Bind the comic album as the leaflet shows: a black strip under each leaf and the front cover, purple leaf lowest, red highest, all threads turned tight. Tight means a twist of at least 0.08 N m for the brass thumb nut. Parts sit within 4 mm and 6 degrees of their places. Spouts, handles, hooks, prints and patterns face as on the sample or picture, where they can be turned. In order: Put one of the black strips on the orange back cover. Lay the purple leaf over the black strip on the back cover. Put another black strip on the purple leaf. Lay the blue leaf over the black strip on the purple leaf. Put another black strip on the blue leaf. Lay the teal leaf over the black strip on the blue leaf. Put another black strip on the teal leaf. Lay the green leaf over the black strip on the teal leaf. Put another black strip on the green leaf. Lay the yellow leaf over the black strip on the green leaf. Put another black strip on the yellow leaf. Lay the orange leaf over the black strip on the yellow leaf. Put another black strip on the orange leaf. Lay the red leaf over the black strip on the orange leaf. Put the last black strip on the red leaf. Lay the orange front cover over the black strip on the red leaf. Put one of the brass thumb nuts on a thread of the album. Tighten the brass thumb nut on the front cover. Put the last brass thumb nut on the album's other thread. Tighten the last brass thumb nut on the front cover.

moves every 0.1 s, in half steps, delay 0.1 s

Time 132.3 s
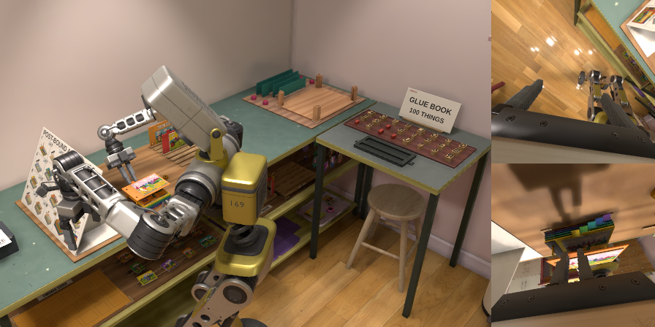C533 R384776647544577454572500569016e429712685 L388717503500600500527500596110e443682460

R498506500500500500500
hold
hold
R502508500
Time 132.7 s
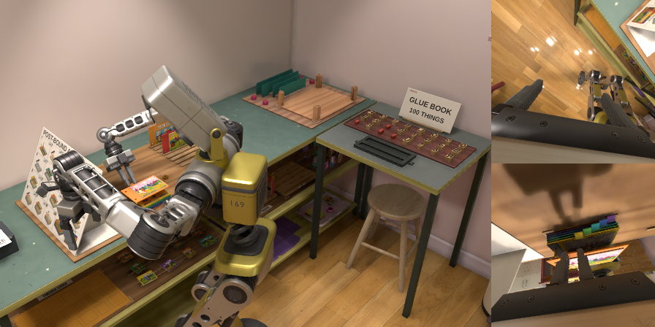C533 R384777646545577454572500569016e427714684 L389717503500600500527500596110e443682460

R502514500
R502522500498500500500
R500524500
R500526498
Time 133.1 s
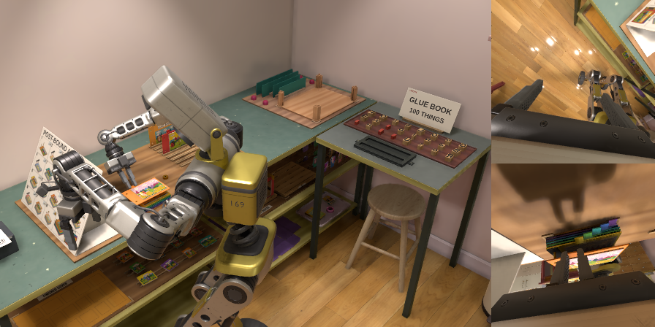C533 R384781647545576453572500569016e427715684 L389717503500600500527500596110e443682460

R500524498
R498514500
hold
hold
